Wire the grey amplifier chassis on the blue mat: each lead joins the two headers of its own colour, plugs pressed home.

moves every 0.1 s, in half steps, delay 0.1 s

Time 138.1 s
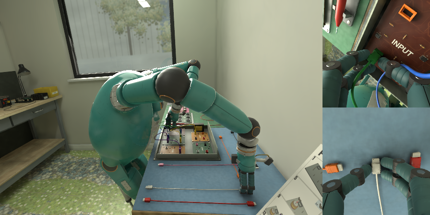C516 R569620384500600500481500402013t500484646i512515647m488515647e510519370 L512615523473590535530543415012t500514645i512482647m488488646e559521555

Rt500503499i500498499m500498499 L521466497t500507500i500495498m500493500
Rt500507497i500495498m500496498 L542458497t500504500i500495500e487462526
Rt500512494i500493496m500493496 L547450498
Rt500513494i500491496m500492496 L539448501t500502500
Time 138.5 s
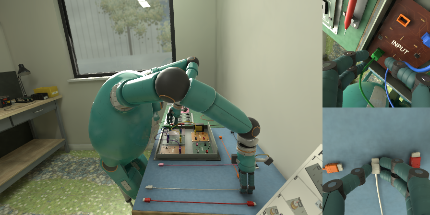C516 R569620383500600500481500402011t500485646i512513647m488513647e510518370 L516607522473590535530543415027t500523645i512479645m488479647e558515559

Rm500491497 L521468500
hold
hold
hold
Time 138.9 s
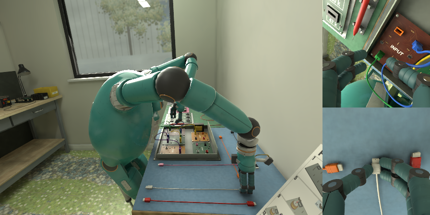C516 R569621384500600500481500402009t500487645i512513646m488513646e510518370 L521600522473590535530543415031t500525645i512477646m488477647e555510563

hold
hold
Lt500499500
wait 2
R500492500 L506494494t500506500i500494500m500494500
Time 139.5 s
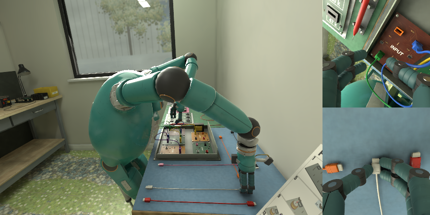C516 R569620383500600500481500402009t500487645i512513646m488513646e510518370 L521600522473590535530543415030t500524645i512477646m488477647e556510563

R497480499 L514488488
R491462500 L518484483500496500500
R480448502 L518484483498490501500
R465430504501500502500 L518484483496484500500
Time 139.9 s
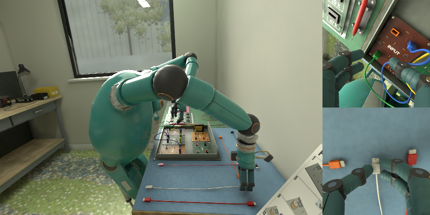C516 R569616383500600500481500402009t500487645i512513646m488513646e508516369 L524598520473590535531543415040t500529645i512472646m488472647e555509563

R455416505500500504500 L518484483496478500500
R448406506500500504500 L518484483496474500500
R442402508501500506500 L518484483496472500500
R439398507501498506500 L520484482493470499500
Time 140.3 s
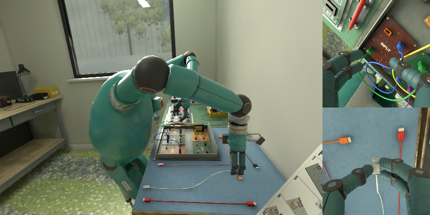C516 R560598385498600500481500402009t500487645i512513646m488513646e495510365 L528594516468590528544540419042t500530645i512471646m488471647e554508566

R439398507501498506500 L520484482493468499500
R439398507501500506500 L520484482493466499500e491492524
R441400506499500507500 L518484483493464499500e488486523
R442398508499500507500 L519484485494464497500e488490528
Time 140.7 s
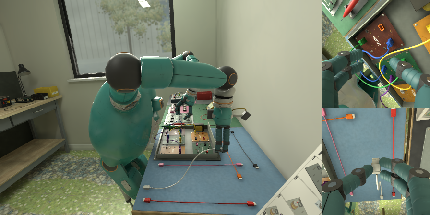C516 R546576387495600501482501402009t500487645i512513646m488513646e480508360 L532591512463592514562536430042t500530645i512471646m488471647e553507572

R442398508501500506500 L521484484494466497500e489490525
R449398508501502506500 L518484483494466497500e490492522
R459396509 L518484483494464497500
R476396514500508504500 L518484483494464497500
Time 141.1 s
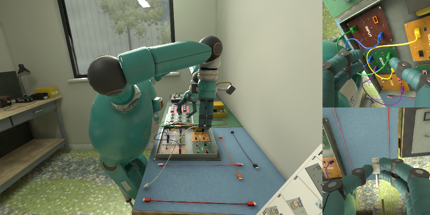C516 R534554388492600502481500402009t500487645i512513646m488513646e471508359 L536587508462593499579532448042t500530645i512471646m488471647e550505577

R491398521500514504500 L516484484494464497500
R506398531502518503500e532450523 L516484484494464494500
R515400538501524502500e530436533 L518486483494466494500
R518404545499530503500e527424544 L520484482494466494500
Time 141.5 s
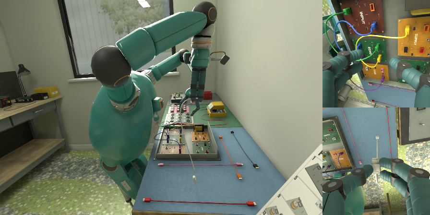C516 R532531393490599503472501404009t500487645i512513646m488513646e475501362 L540583504467593485592527470042t500530645i512471646m488471647e547503581

R521412553499536503500e525424552 L518486483495466496500
R523422561500542500500 L518482483497466495500
R522440568501546502500 L516484484497468495500
R523452577503552501500e537464541 L517484481497472495500
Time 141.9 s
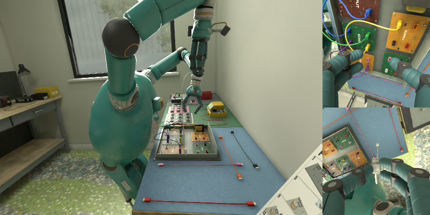C516 R536511404491599506447500415009t500487645i512513646m488513646e481486373 L544580499476594475597523494042t500530645i512471646m488471647e545500583

R523464586503556501500e543478535 L519486480497474495500
R524476595501560502500e548484535 L519486480497476495500
R521484601501562502500e547486538 L517484481500480496500
R516490601503560501500e536482539 L518484483499488498500
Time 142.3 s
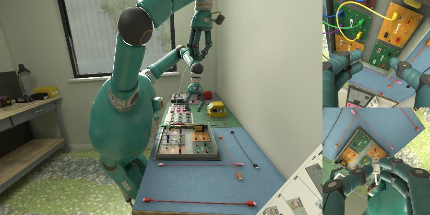C516 R542503423493599510417500444009t500487645i512513646m488513646e490479382 L548576495486594468597519513042t500530645i512471646m488471647e543496582

R513496596503556501500e532484540 L516486484499496498500
R512498590502550499500e525482541 L514486485
R511500581503544501500e526486538 L511490487500500500500
R508498571503538501500e524488535 L507494492
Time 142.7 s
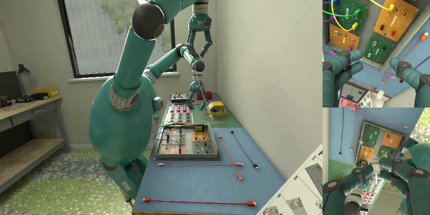C516 R545502444498599512402500482009t500487645i512513646m488513646e497475391 L552573491489594468597518519042t500530645i512471646m488471647e543494579

R506500563503532501500t500511496m500490496e519488533
R506502552502526499500e518494527
R505500541500522500500e517498522
R503500530500516500500e514498517
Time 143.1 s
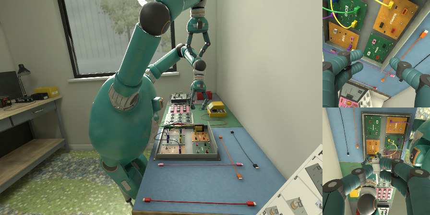C516 R547501458501599514400500507009t500486645i512513646m488512646e502473398 L553572490489594467597518519042t500530645i512471646m488471647e544494578

R502500524502512499500
R501500513
R501500506
R501500502
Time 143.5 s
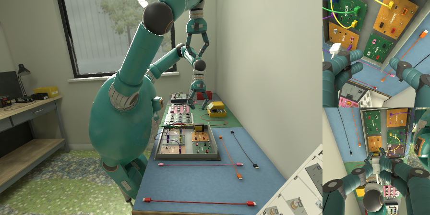C516 R548501464503599514401500517009t500486645i512512646m488512646e504472401 L553572490489594467597518519042t500530645i512471646m488471647e544494578

hold
hold
R500500500500502500500
hold
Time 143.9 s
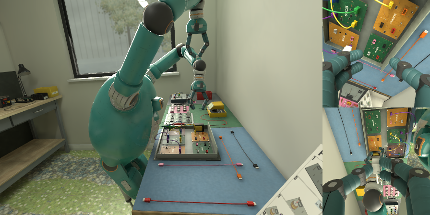C516 R548501464503599514401500516009t500486645i512512646m488512646e504472401 L553572490489594467597518519042t500530645i512471646m488471647e544494578

hold
hold
hold
hold
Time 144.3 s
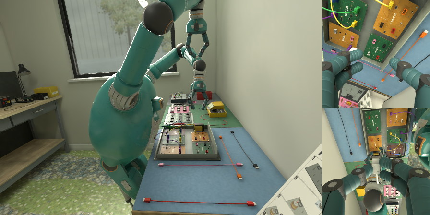C516 R548501464503599514402500517009t500486645i512512646m488512646e504472401 L553572490489594467597518519042t500530645i512471646m488471647e544494578

hold
hold
hold
hold
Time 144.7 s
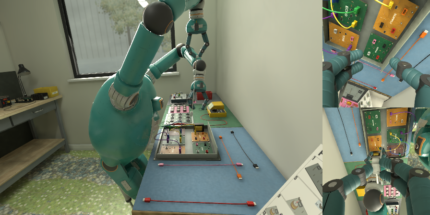C516 R548501464503599514402500517009t500486645i512512646m488512646e504472401 L553572490489594467597518519042t500530645i512471646m488471647e544494578

hold
hold
hold
hold
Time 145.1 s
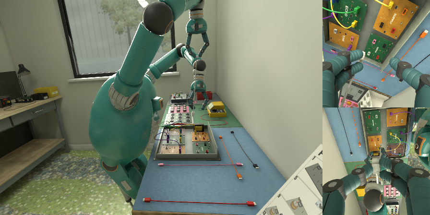C516 R548501464503599514402500517009t500486645i512512646m488512646e504472401 L553572490489594467597518519042t500530645i512471646m488471647e544494578

hold
hold
hold
hold
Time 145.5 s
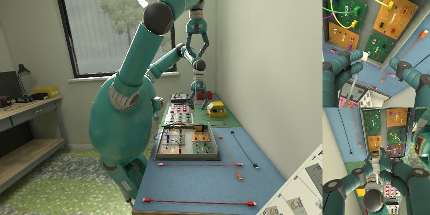C516 R548501464503599514402500517009t500486645i512512646m488512646e504472401 L553572490489594467597518519042t500530645i512471646m488471647e544494578

hold
hold
hold
hold
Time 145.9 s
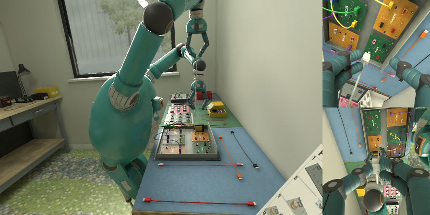C516 R548501464503599514402500517009t500486645i512512646m488512646e504472401 L553572490489594467597518519042t500530645i512471646m488471647e544494578

hold
hold
hold
hold
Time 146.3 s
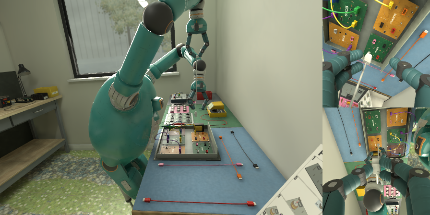C516 R548501464503599514402500517009t500486645i512512646m488512646e504472401 L553572490489594467597518519042t500530645i512471646m488471647e544494578

hold
hold
hold
hold
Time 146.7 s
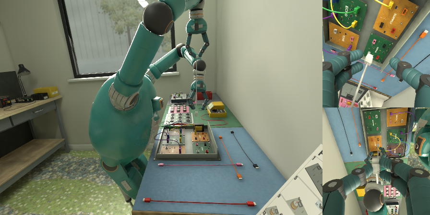C516 R548501464503599514402500517009t500486645i512512646m488512646e504472401 L553572490489594467597518519042t500530645i512471646m488471647e544494578

hold
hold
L498498488497502502500t500498500i500501500m500502500
L496498472493502504500t500490500i500509500m500505500
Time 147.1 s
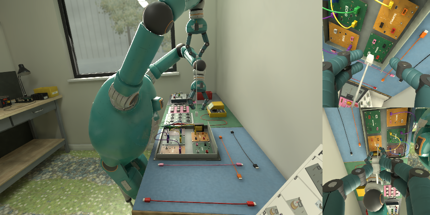C516 R548501464503599514402500517009t500486645i512512646m488512646e504472401 L553572490489594467597518519042t500530645i512471646m488471647e544494578

Rt500512495i500492498 L496500468493502504500t500495500
L495506471493502504500t500495500i500504500m500505500
L495514480497502502500t500496500i500504500m500505500
L497518490m500505500
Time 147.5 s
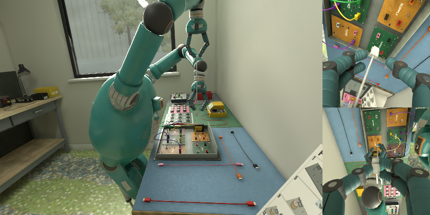C516 R548501464503599514402500517009t500486645i512513647m488512646e504472401 L552573484485592463596522516030t500524645i512479646m488476647e546496575

L498516497m500502500
L500512500t500494498i500505499m500505499
L500508500t500499500i500501500m500502500
Lt500501500
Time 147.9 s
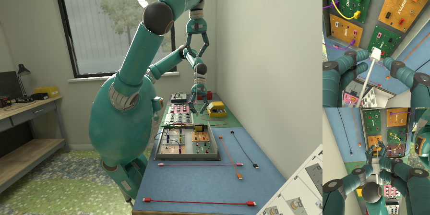C516 R548501464503599514402500517009t500486645i512512647m488512646e504472401 L551576483485592463596522515022t500519645i512481646m488480647e547497574

L500500500
Lt500497500i500503500m500504500
Li500504500m500505500
Lt500496500m500505500
